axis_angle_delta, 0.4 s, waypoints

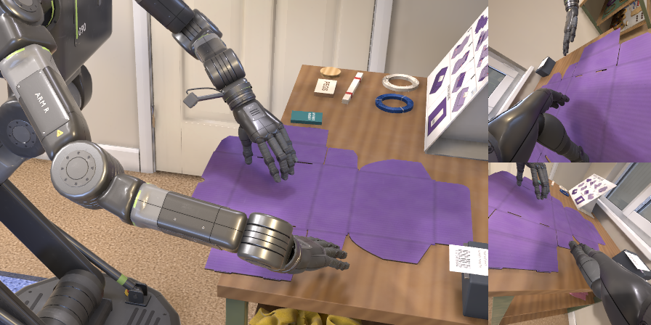R 576 -338 780, -2 15 -99, 46 88 12, 30, tips 56 104 75, 27 144 97, 4 153 102, -17 145 98, -40 119 89. L 454 14 797, 23 -1 -97, -70 70 -17, 96, tips 15 12 123, 21 -106 124, 4 -106 125, -13 -107 122, -28 -104 102. Base. Camera 705 -1428 1662, -17 85 -50, 98 21 2

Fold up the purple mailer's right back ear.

right position: -0.1 1.2 -3.1; rotation: 0.19 0.75 0.64 0.2; gripper: 3.0; thumb: 0.0 0.0 0.0; index: 0.0 0.0 -0.1; middle: 0.0 0.0 0.0; ring: 0.0 0.0 0.0; little: 0.0 0.3 -0.3
left position: -0.4 -0.4 -2.3; thumb: 0.0 0.0 0.0; index: 0.0 0.0 0.0; middle: 0.0 0.0 0.0
base: 0.0 0.0 0.0
